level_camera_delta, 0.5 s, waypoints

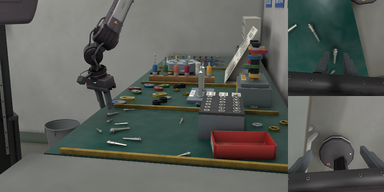R -489 307 808, 0 100 0, -99 0 -13, 110. L -148 359 1371, 17 97 19, -77 0 64, 30. Base. Camera 1311, 0 23 97, 100 1 0

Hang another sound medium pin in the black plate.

R500500500 L503531502500498500500 B500500500
